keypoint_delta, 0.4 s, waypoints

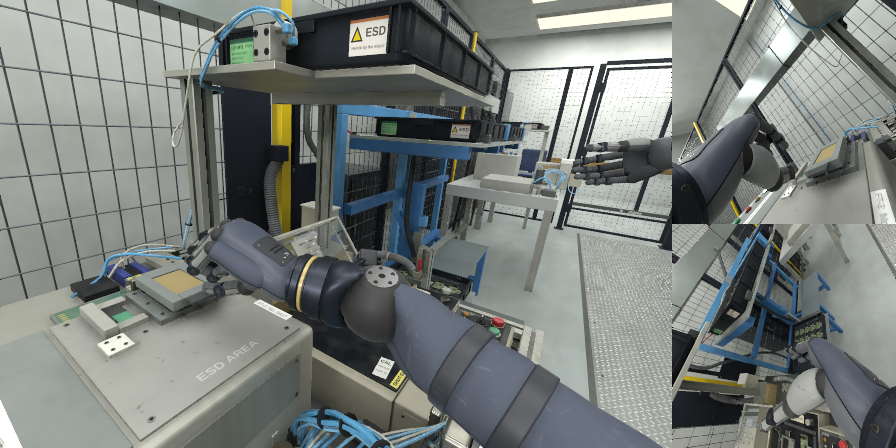R 541 38 693, -88 17 44, 47 36 80, 96, tips 15 -12 123, 21 106 124, 4 106 125, -13 107 122, -28 104 102. L -156 182 354, -80 54 25, 51 84 -17, 13, tips 16 -27 123, 17 -67 125, 6 -44 64, -10 -41 57, -22 -41 52. Camera 1179, 2 30 95, 100 -5 0

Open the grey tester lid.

R501500501499500500499500499 L499500499520532496482469508t499525501i498475500m500501511r500501509l501502508
